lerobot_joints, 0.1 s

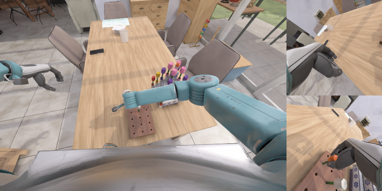R joints 67 3 -103 89 25 -74 90, 421 82 116, 0 0 -100, 97 22 0, 20, tips 16 29 125, 21 64 125, 4 64 125. L joints 52 93 -52 123 71 -52 32, 419 401 319, 0 0 -100, -99 10 0, 41, tips 15 -19 124, 21 -75 126, 4 -75 125. Torso joints 389. Base. Head -2 57. Camera 112 -2 672, 54 -2 -84, -4 -100 0
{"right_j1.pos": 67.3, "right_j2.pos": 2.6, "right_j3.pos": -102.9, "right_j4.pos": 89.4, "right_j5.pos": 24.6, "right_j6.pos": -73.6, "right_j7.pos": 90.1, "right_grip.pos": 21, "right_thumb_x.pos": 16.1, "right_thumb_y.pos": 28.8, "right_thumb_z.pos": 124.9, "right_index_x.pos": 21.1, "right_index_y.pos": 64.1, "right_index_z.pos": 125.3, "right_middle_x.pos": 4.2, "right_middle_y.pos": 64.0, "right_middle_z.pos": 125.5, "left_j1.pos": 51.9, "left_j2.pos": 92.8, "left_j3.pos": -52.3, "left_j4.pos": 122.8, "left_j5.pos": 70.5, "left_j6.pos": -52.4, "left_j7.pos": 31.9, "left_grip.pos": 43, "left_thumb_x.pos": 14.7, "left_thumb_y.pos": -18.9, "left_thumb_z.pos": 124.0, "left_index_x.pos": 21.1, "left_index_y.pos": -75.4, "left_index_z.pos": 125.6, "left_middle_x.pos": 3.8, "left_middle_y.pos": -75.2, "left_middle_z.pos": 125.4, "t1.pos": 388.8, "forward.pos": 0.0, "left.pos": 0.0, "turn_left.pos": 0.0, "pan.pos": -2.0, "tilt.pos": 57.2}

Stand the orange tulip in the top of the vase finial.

{"right_j1.pos": 67.6, "right_j2.pos": 2.8, "right_j3.pos": -102.5, "right_j4.pos": 90.2, "right_j5.pos": 25.0, "right_j6.pos": -74.2, "right_j7.pos": 90.0, "right_grip.pos": 6, "right_thumb_x.pos": 16.1, "right_thumb_y.pos": 42.8, "right_thumb_z.pos": 120.5, "right_index_x.pos": 20.9, "right_index_y.pos": 57.7, "right_index_z.pos": 123.2, "right_middle_x.pos": 4.4, "right_middle_y.pos": 57.7, "right_middle_z.pos": 122.6, "left_j1.pos": 51.9, "left_j2.pos": 92.9, "left_j3.pos": -52.3, "left_j4.pos": 122.8, "left_j5.pos": 70.5, "left_j6.pos": -52.4, "left_j7.pos": 31.9, "left_grip.pos": 44, "left_thumb_x.pos": 14.8, "left_thumb_y.pos": -18.7, "left_thumb_z.pos": 124.0, "left_index_x.pos": 21.0, "left_index_y.pos": -76.0, "left_index_z.pos": 125.5, "left_middle_x.pos": 3.8, "left_middle_y.pos": -75.9, "left_middle_z.pos": 125.3, "t1.pos": 388.9, "forward.pos": -0.1, "left.pos": 0.2, "turn_left.pos": 0.0, "pan.pos": -2.0, "tilt.pos": 57.2}
